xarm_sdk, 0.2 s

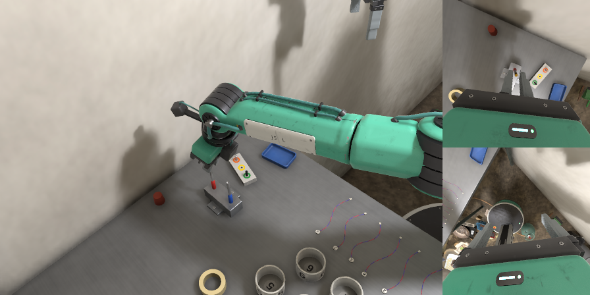R 435 -249 299, 0 0 -100, 0 -100 0, 110. L 824 -26 125, 23 -20 -95, -65 -76 0, 15. Camera 764 568 818, 3 -68 -73, -99 7 -11
right.set_servo_cartesian([435.5, -248.5, 298.9, -179.9, 0.1, 0.0])
right.set_gripper_position(850)
left.set_servo_cartesian([823.6, -26.2, 125.2, -179.9, -17.6, -40.4])
left.set_gripper_position(118)

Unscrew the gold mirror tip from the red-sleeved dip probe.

right.set_servo_cartesian([435.2, -248.9, 299.2, -179.9, 0.1, 0.0])
left.set_servo_cartesian([824.8, -25.0, 124.2, -180.0, -17.5, -59.3])
